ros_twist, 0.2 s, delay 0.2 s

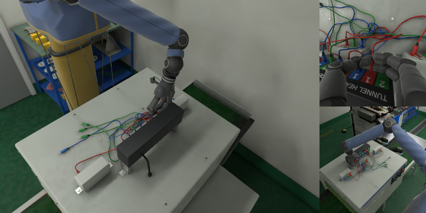R 890 -134 104, 0 -28 -96, -1 96 -28, 2, tips 0 -15 159, 15 8 161, -15 11 161. Base. Camera 1302 -660 887, -40 54 -74, 73 68 9

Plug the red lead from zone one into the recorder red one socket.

twist: {linear: {x: 0.020, y: -0.002, z: -0.003}, angular: {x: 0.00, y: 0.00, z: 0.00}}
gripper: {position: 0.000}
thumb: {thumb_x: 0.000, thumb_y: 0.000, thumb_z: 0.000}
index: {index_x: 0.000, index_y: 0.000, index_z: 0.000}
middle: {middle_x: 0.000, middle_y: 0.000, middle_z: 0.000}
cmd_vel: {linear: {x: 0.000, y: 0.000}, angular: {z: 0.00}}
